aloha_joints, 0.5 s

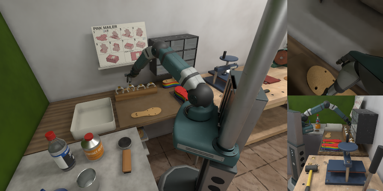R joints 32 55 75 8 18, 691 -372 985, 19 10 -98, 69 -73 6, 69, tips 15 -11 124, 15 104 124, 6 44 74. Torso joints 731. Base. Camera 62 598 1581, 37 -75 -54, -91 -41 -6
[0.566, 0.966, 1.303, 0.137, 0.311, 0.72, 0.015, -0.011, 0.124, 0.015, 0.104, 0.124, 0.006, 0.044, 0.074, 0.731, 0.000, 0.000, 0.000]

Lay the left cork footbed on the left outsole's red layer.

[0.566, 1.134, 1.137, 0.200, 0.313, 0.72, 0.015, -0.010, 0.124, 0.015, 0.103, 0.125, 0.006, 0.044, 0.073, 0.731, 0.000, 0.000, 0.000]
